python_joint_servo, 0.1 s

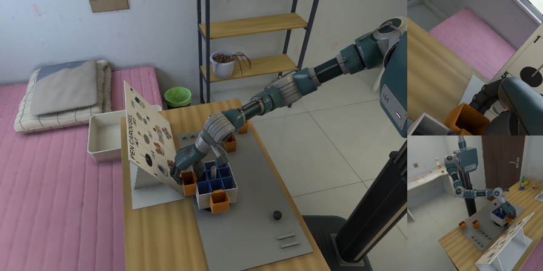R joints 51 8 -55 69 24 -65 34, 669 56 125, 0 0 -100, 97 25 0, 42, tips 15 17 124, 23 74 125, 6 74 125, -10 43 55, -22 42 51. Torso joints 798. Base. Camera 593 612 884, 3 -71 -71, -100 -2 -2
arm.servo_j([0.891, 0.146, -0.954, 1.202, 0.416, -1.140, 0.591])
arm.gripper.move(0.042)
arm.move_thumb(0.015, 0.017, 0.124)
arm.move_index(0.023, 0.074, 0.125)
arm.move_middle(0.006, 0.074, 0.125)
arm.move_ring(-0.010, 0.043, 0.055)
arm.move_little(-0.022, 0.042, 0.051)
torso.move(0.798)
base.move(0.000, 0.000, 0.000)

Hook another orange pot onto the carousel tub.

arm.servo_j([0.878, 0.143, -0.957, 1.187, 0.406, -1.117, 0.592])
arm.gripper.move(0.027)
arm.move_thumb(0.016, 0.036, 0.121)
arm.move_index(0.023, 0.064, 0.123)
arm.move_middle(0.006, 0.064, 0.122)
arm.move_ring(-0.010, 0.043, 0.056)
arm.move_little(-0.021, 0.041, 0.052)
